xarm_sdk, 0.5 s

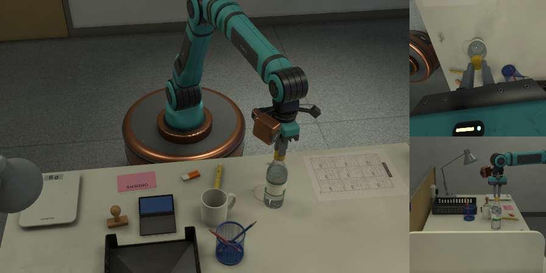R 843 218 229, 1 0 -100, 99 17 1, 18. Camera 1861 -124 1191, -75 9 -66, 12 99 0
arm.set_servo_cartesian([842.8, 217.7, 228.8, 179.6, -0.1, 99.6])
arm.set_gripper_position(136)

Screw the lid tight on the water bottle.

arm.set_servo_cartesian([843.1, 217.1, 207.7, 180.0, 0.0, 86.0])
